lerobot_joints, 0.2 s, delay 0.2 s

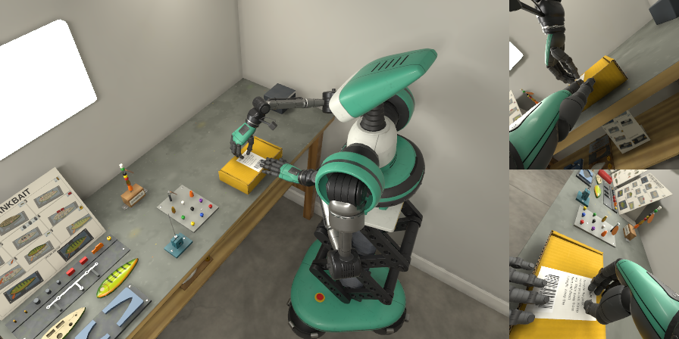R joints 60 29 -54 95 65 -70 -12, 524 -13 70, -1 -2 -100, 46 89 -2, 16, tips 15 32 124, 20 62 125, 4 63 125, -12 63 122, -28 65 109. L joints -7 18 -53 128 131 62 -127, 356 -16 -8, 45 -6 -89, -88 12 -45, 32, tips 56 -103 75, 27 -145 95, 4 -156 99, -18 -147 95, -40 -124 84. Torso joints 244. Base. Camera -87 992 1230, 34 -59 -73, -89 -46 -4
{"right_j1.pos": 59.6, "right_j2.pos": 28.9, "right_j3.pos": -53.9, "right_j4.pos": 94.6, "right_j5.pos": 65.0, "right_j6.pos": -70.5, "right_j7.pos": -12.1, "right_grip.pos": 17, "right_thumb_x.pos": 15.2, "right_thumb_y.pos": 31.5, "right_thumb_z.pos": 124.1, "right_index_x.pos": 20.3, "right_index_y.pos": 62.1, "right_index_z.pos": 124.7, "right_middle_x.pos": 4.1, "right_middle_y.pos": 63.1, "right_middle_z.pos": 125.2, "right_ring_x.pos": -12.2, "right_ring_y.pos": 62.9, "right_ring_z.pos": 121.6, "right_little_x.pos": -27.5, "right_little_y.pos": 65.1, "right_little_z.pos": 109.4, "left_j1.pos": -6.7, "left_j2.pos": 18.3, "left_j3.pos": -53.2, "left_j4.pos": 128.0, "left_j5.pos": 131.2, "left_j6.pos": 61.9, "left_j7.pos": -126.6, "left_grip.pos": 34, "left_thumb_x.pos": 55.8, "left_thumb_y.pos": -103.3, "left_thumb_z.pos": 75.2, "left_index_x.pos": 27.4, "left_index_y.pos": -145.5, "left_index_z.pos": 94.5, "left_middle_x.pos": 4.2, "left_middle_y.pos": -155.9, "left_middle_z.pos": 99.2, "left_ring_x.pos": -18.1, "left_ring_y.pos": -146.9, "left_ring_z.pos": 95.1, "left_little_x.pos": -40.0, "left_little_y.pos": -123.7, "left_little_z.pos": 84.2, "t1.pos": 243.7, "forward.pos": 0.0, "left.pos": 0.0, "turn_left.pos": 0.0}

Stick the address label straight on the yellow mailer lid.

{"right_j1.pos": 59.1, "right_j2.pos": 34.7, "right_j3.pos": -50.3, "right_j4.pos": 97.7, "right_j5.pos": 69.7, "right_j6.pos": -72.9, "right_j7.pos": -14.8, "right_grip.pos": 18, "right_thumb_x.pos": 14.7, "right_thumb_y.pos": 30.9, "right_thumb_z.pos": 124.2, "right_index_x.pos": 21.4, "right_index_y.pos": 62.0, "right_index_z.pos": 125.7, "right_middle_x.pos": 4.1, "right_middle_y.pos": 62.9, "right_middle_z.pos": 125.3, "right_ring_x.pos": -12.2, "right_ring_y.pos": 62.9, "right_ring_z.pos": 121.6, "right_little_x.pos": -27.4, "right_little_y.pos": 64.3, "right_little_z.pos": 108.8, "left_j1.pos": -4.6, "left_j2.pos": 17.2, "left_j3.pos": -52.0, "left_j4.pos": 130.0, "left_j5.pos": 135.6, "left_j6.pos": 64.7, "left_j7.pos": -130.8, "left_grip.pos": 29, "left_thumb_x.pos": 55.8, "left_thumb_y.pos": -104.3, "left_thumb_z.pos": 74.4, "left_index_x.pos": 27.1, "left_index_y.pos": -142.3, "left_index_z.pos": 98.1, "left_middle_x.pos": 4.2, "left_middle_y.pos": -152.7, "left_middle_z.pos": 103.6, "left_ring_x.pos": -18.1, "left_ring_y.pos": -142.8, "left_ring_z.pos": 99.2, "left_little_x.pos": -40.0, "left_little_y.pos": -122.8, "left_little_z.pos": 85.3, "t1.pos": 243.6, "forward.pos": 0.0, "left.pos": 0.0, "turn_left.pos": 0.0}
